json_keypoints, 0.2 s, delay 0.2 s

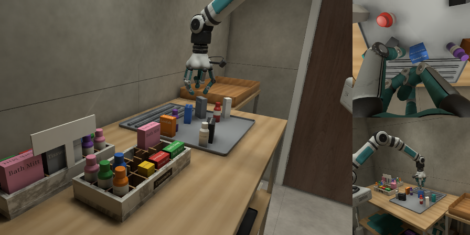R 628 -247 137, -1 1 -100, 90 43 -1, 42, tips 0 -31 146, -20 7 92, 16 23 146, -17 23 146, 14 5 119. Base. Camera 377 707 354, 32 -89 -32, -94 -35 5
{"arm": {"points": [629.0, -248.2, 257.1, 599.8, -260.4, 137.3, 655.8, -234.0, 136.9], "thumb": [0.0, -30.6, 146.3], "index": [-20.4, 6.8, 92.0], "middle": [16.2, 22.9, 146.1], "ring": [-16.7, 22.8, 146.2], "little": [13.6, 4.6, 118.7]}, "base": [0.0, 0.0, 0.000]}

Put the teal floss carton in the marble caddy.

{"arm": {"points": [634.5, -356.2, 256.2, 603.2, -355.1, 136.2, 665.4, -356.7, 136.1], "thumb": [0.0, -30.3, 146.3], "index": [-20.5, 6.3, 94.0], "middle": [16.3, 23.2, 146.2], "ring": [-16.2, 22.6, 146.0], "little": [17.5, 5.5, 113.4]}}
